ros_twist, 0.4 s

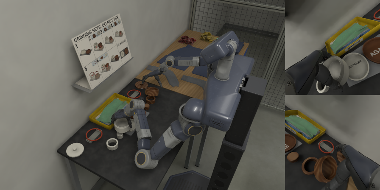R 553 -317 99, -5 21 -98, 99 14 -2, 96, tips 15 -28 114, 21 121 115, 4 122 116, -13 122 112, -28 117 93. L 531 120 94, 0 0 -100, -100 0 0, 96, tips 15 11 123, 21 -103 124, 4 -103 126, -12 -99 122, -28 -100 104. Base. Camera -92 982 1170, 38 -68 -63, -87 -49 1

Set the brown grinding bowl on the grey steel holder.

right_twist: {linear: {x: 0.004, y: -0.020, z: -0.006}, angular: {x: 0.25, y: 0.03, z: 0.16}}
right_gripper: {position: 0.096}
right_thumb: {thumb_x: 0.000, thumb_y: 0.000, thumb_z: 0.000}
right_index: {index_x: 0.000, index_y: 0.000, index_z: 0.000}
right_middle: {middle_x: 0.000, middle_y: 0.000, middle_z: 0.000}
right_ring: {ring_x: 0.000, ring_y: 0.000, ring_z: 0.000}
right_little: {little_x: 0.000, little_y: 0.000, little_z: 0.000}
left_twist: {linear: {x: 0.001, y: -0.076, z: -0.017}, angular: {x: 0.00, y: 0.00, z: 0.00}}
left_gripper: {position: 0.085}
left_thumb: {thumb_x: 0.003, thumb_y: 0.001, thumb_z: 0.000}
left_index: {index_x: 0.000, index_y: 0.000, index_z: 0.000}
left_middle: {middle_x: 0.000, middle_y: 0.000, middle_z: 0.000}
left_ring: {ring_x: -0.004, ring_y: 0.000, ring_z: -0.002}
left_little: {little_x: 0.000, little_y: 0.000, little_z: 0.000}
cmd_vel: {linear: {x: 0.000, y: 0.000}, angular: {z: 0.000}}
